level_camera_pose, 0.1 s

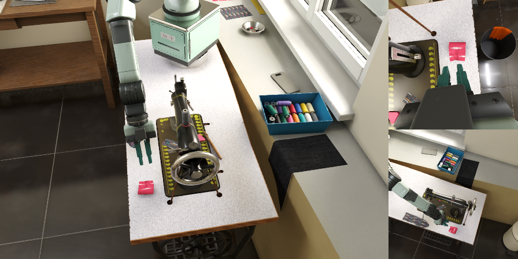R -171 876 725, 14 84 -52, -97 0 -25, 18. Camera 947, -1 71 70, 100 1 0
R457719431514584448403500475018

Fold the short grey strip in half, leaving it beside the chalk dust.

R459718438522584451408500460018
